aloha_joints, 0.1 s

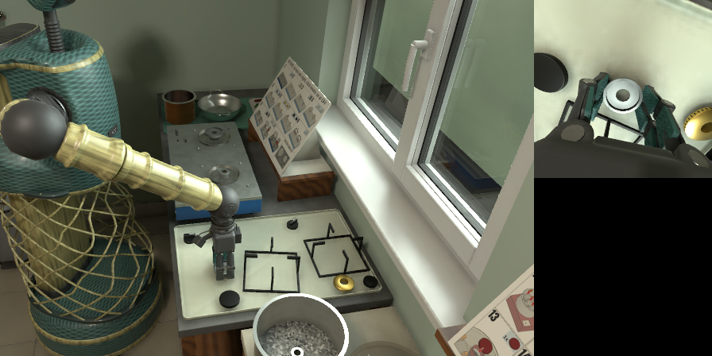R joints 130 43 27 110 -71 -51 18, 693 -326 26, 1 0 -100, -44 90 0, 56. Torso joints 554. Base. Camera 982 -1243 1006, -16 81 -57, 97 23 5
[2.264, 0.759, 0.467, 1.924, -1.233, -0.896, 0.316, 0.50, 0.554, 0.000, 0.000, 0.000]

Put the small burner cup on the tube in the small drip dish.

[2.279, 0.761, 0.466, 1.926, -1.223, -0.907, 0.310, 0.43, 0.555, 0.000, 0.000, 0.000]
